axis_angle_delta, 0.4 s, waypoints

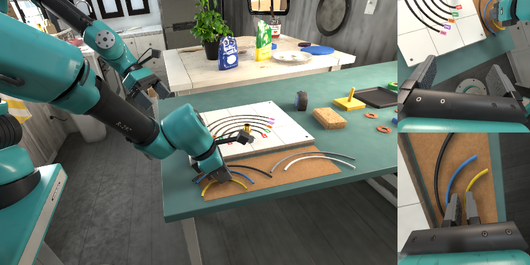R 699 -109 903, 43 -5 -90, -10 -99 0, 12. L 566 144 1049, 51 -46 -73, -56 -82 12, 94. Camera 572 -525 1327, 14 83 -54, 97 -23 -10

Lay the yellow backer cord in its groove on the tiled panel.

right position: 0.0 -0.1 0.0; rotation: 0.13 -0.13 0.98 0.5; gripper: 0.7
